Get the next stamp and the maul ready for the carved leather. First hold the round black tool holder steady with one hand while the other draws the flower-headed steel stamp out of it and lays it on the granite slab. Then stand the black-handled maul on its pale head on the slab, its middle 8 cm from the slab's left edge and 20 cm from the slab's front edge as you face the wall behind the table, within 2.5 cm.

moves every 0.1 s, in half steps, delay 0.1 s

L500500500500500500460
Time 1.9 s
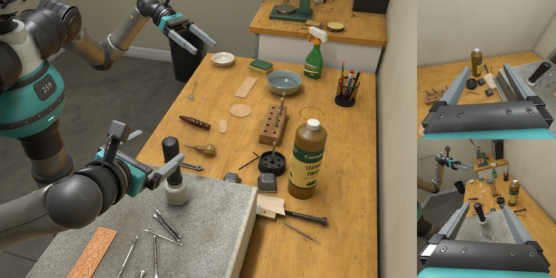C540 R472614384534536587586525455080e393622347 L493625501572533439441482421080e403653546

L507504500501498502460
L514512499502496503460
L532530499506492505460
L550548498510486510464
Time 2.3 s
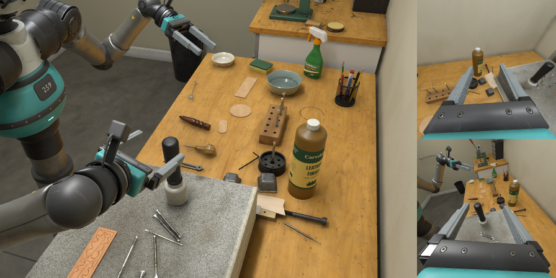C540 R472614384534536587586525455080e393622347 L496627501572535441443482420058e403653546

L562564497512482513500
L569578497513480515500
L569588497513480515500
L568596498513480515500
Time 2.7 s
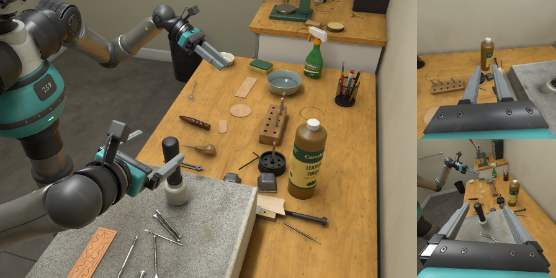C540 R472614384534536587586525455080e393622347 L509641501575547454456485412026e410651546

L563598499512482513500
L559600497511484512500
L554600496511484512500
L551602495511484512500
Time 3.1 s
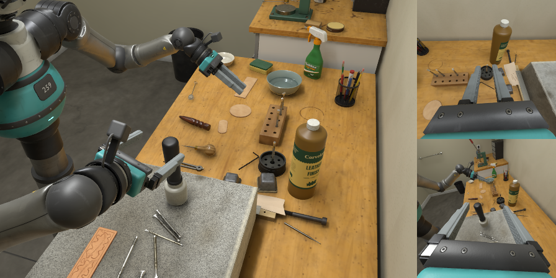C540 R472614384534536587586525455080e393622347 L523662500575558469469489406026e418653541

L549602497510486510500
L548606498510486510500
L543604498509486509500
L540602498509486509500
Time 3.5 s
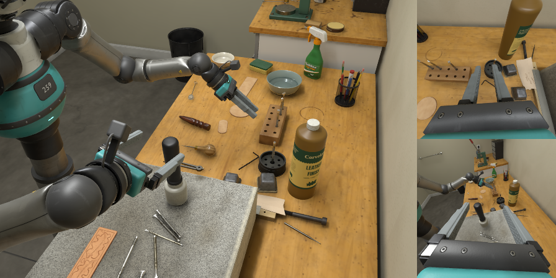C540 R472614384534536587586525455080e393622347 L534685500573566481480494402026e425657531

L538596498509488509500
L532584497507490507500
L522564496504494505500
L513542498502496503500
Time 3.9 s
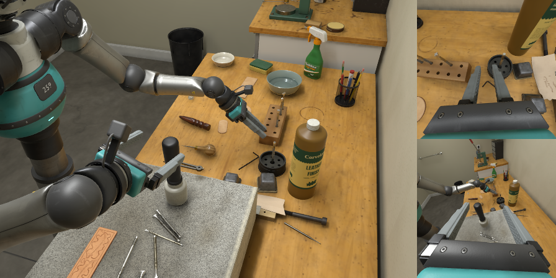C540 R472614384534536587586525455080e393622347 L541704500570571491488499401026e432659520

L510526500502496503500
L506516501
hold
L500502500
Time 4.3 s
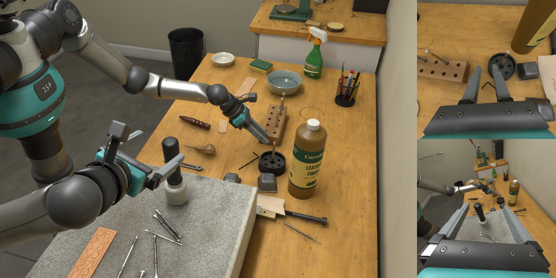C540 R472614384534536587586525455080e393622347 L543709500569572493490500400026e435658515

hold
hold
L500502500
L503506498
L509510496
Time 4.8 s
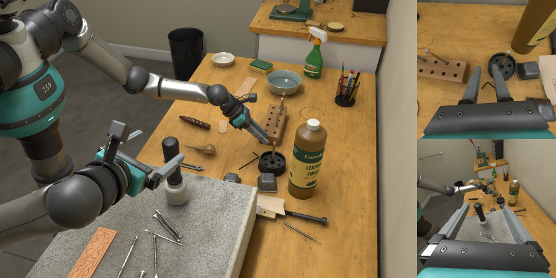C540 R472614384534536587586525455080e393622347 L543709500569572493490500400026e435658515

L517520493
L521528492
L521534492
L521536492
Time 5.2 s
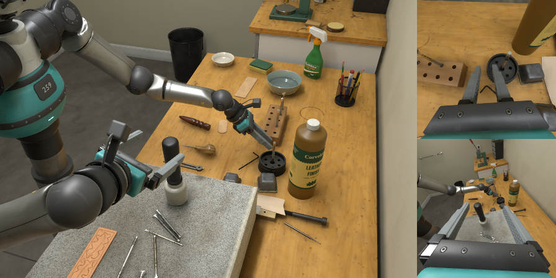C540 R472614384534536587586525455080e393622347 L547714499569572493490500400026e439656512

L515532494
L508522497
L502514499
L501508502
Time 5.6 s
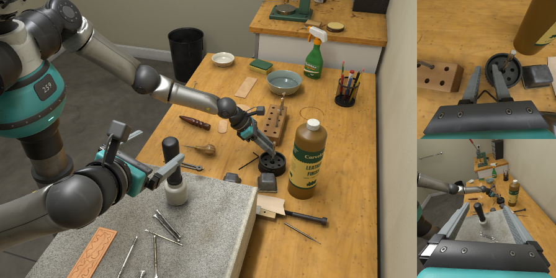C540 R472614384534536587586525455080e393622347 L549720498569572493490500400026e445653506

L503504500
hold
hold
L498500501500500500474
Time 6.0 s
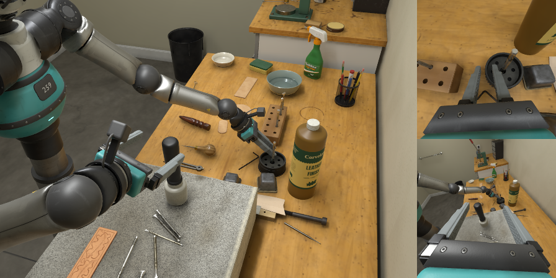C540 R472614384534536587586525455080e393622347 L550721498569572493490500400026e446652505

hold
hold
L500500500
hold
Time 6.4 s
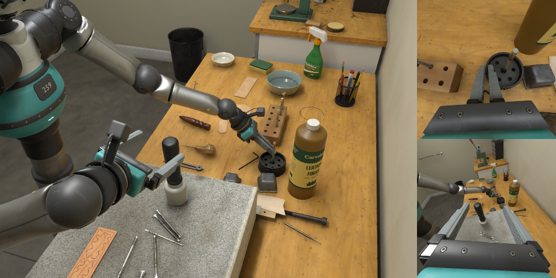C540 R472614384534536587586525455080e393622347 L550721498569572493490500400008e446652506

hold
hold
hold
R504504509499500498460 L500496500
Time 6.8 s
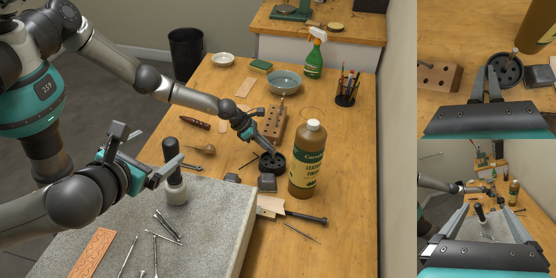C540 R472614384534536587586525455080e393622347 L550721498569572493490500400007e446652506

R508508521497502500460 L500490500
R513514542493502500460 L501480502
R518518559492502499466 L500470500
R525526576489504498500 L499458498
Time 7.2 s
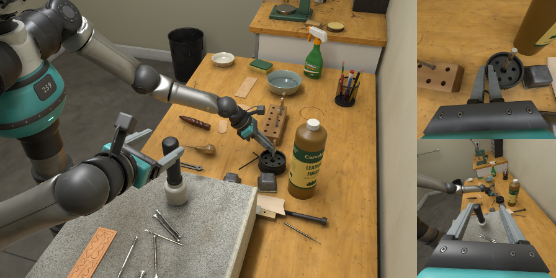C540 R474616391535539585586523454057e393623347 L549718498569572493490500400007e445653507

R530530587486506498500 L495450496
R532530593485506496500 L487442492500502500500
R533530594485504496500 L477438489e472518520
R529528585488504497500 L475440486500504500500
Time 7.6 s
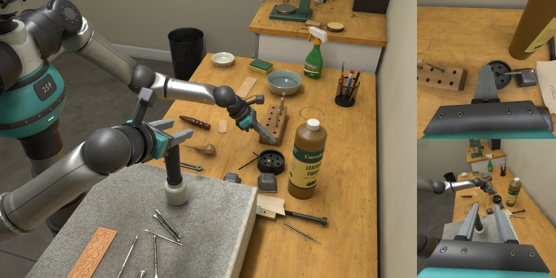C540 R481623410539547579584517449036e398626350 L547707497569572493489500401000e440655511

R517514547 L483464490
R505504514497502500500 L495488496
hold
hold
